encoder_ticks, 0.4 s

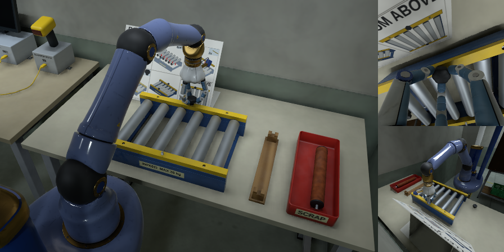R joints 6 45 -3 68 2 67 133, 628 -76 115, -1 0 -100, -79 -62 1, 30, tips 0 -23 146, 21 12 146, -19 12 146. Torso joints 537. Base. Camera -332 -387 841, 72 24 -65, 33 -94 2
2115,2559,2014,2825,2074,2814,3561,30,0,-23,146,21,12,146,-19,12,146,537,0,0,2048

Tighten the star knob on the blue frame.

2141,2559,2060,2828,2039,2810,3351,39,0,-29,146,25,16,146,-25,15,146,537,0,0,2048
